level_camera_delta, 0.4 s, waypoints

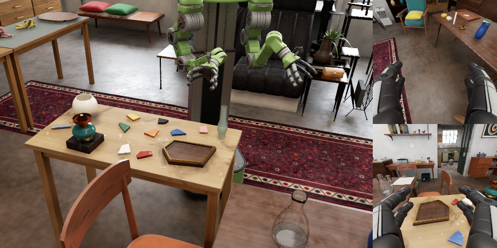R 78 647 1464, -38 18 -91, -92 0 39, 95, tips 19 -56 146, 18 56 147, -18 56 146, -18 -56 147. L 600 662 1572, 58 58 -57, -70 1 -71, 126, tips 18 74 147, 18 -74 147, -18 -74 147, -18 74 147. Base. Camera 1713, 1 51 86, 100 -2 0

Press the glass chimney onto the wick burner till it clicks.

R594568541489478503501t500500500i500500500m500499500r500501500 L500500500500500500500 B500500500
